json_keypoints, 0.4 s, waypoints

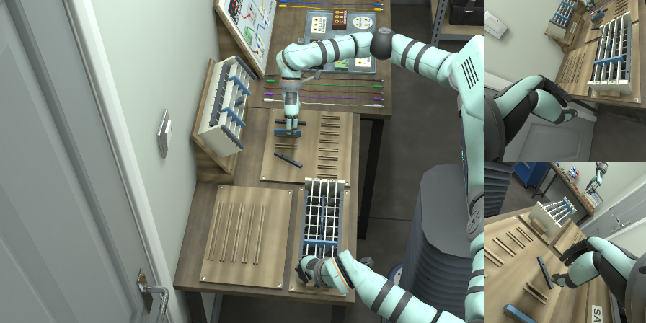R 574 -207 115, 0 6 -100, 0 100 6, 28, tips 13 19 105, 18 60 105, 3 60 105. L 480 347 188, 0 0 -100, -77 64 0, 14, tips 13 -26 104, 18 -53 106, 3 -53 106. Base. Camera 462 1104 1523, 13 -63 -76, -99 -14 -6
{"right": {"points": [574.1, -214.3, 234.8, 573.8, -230.9, 113.6, 573.9, -182.8, 116.6], "thumb": [12.7, 18.9, 104.5], "index": [17.8, 59.7, 105.4], "middle": [3.0, 59.7, 105.5]}, "left": {"points": [480.3, 348.0, 307.9, 467.1, 358.5, 187.8, 493.3, 336.5, 187.9], "thumb": [12.9, -26.0, 104.2], "index": [17.7, -53.0, 105.5], "middle": [3.1, -52.5, 105.5]}, "base": [0.0, 0.0, 0.000]}

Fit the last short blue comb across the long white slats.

{"right": {"points": [594.2, -283.7, 192.4, 594.0, -299.6, 71.1, 594.1, -251.5, 74.4], "thumb": [13.0, 18.1, 104.4], "index": [17.8, 60.3, 105.0], "middle": [2.9, 59.3, 104.7]}, "left": {"points": [480.3, 347.9, 307.9, 467.1, 358.4, 187.9, 493.2, 336.4, 187.9], "thumb": [13.1, -26.1, 104.2], "index": [18.0, -53.5, 105.1]}}
